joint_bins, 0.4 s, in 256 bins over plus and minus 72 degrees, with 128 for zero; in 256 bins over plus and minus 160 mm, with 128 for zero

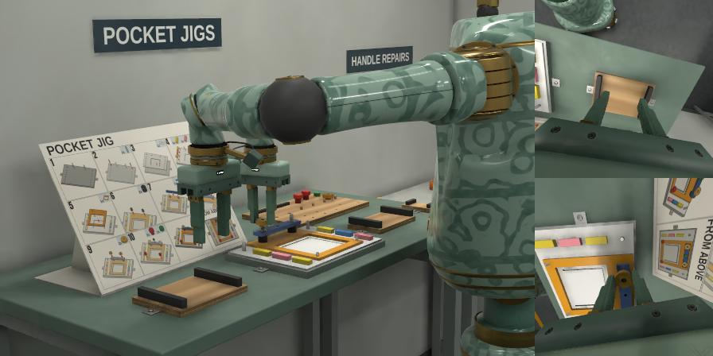R joints 81 16 -86 81 110 -106 -161, 504 -53 76, -1 0 -100, 98 -20 -1, 29. L joints 91 50 -92 99 118 -103 61, 487 264 126, 0 0 -100, 35 94 0, 50. Torso joints 362. Base. Camera -39 1518 479, 31 -93 -19, -95 -32 -2

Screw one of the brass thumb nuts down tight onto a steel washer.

127 128 128 127 127 129 127 2 128 128 128 128 128 128 128 116 128 128 128 128
